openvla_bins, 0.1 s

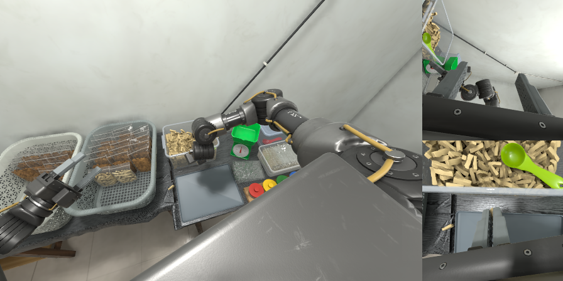R -77 80 779, -22 21 95, 87 -40 29, 4. L -375 73 485, 49 -69 53, 0 -62 -79, 75. Base. Head -30 52. Camera 838, 0 -62 -79

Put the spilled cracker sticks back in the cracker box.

119 117 129 122 126 123 14 128 128 128 128 128 128 173 128 128 128 128 128
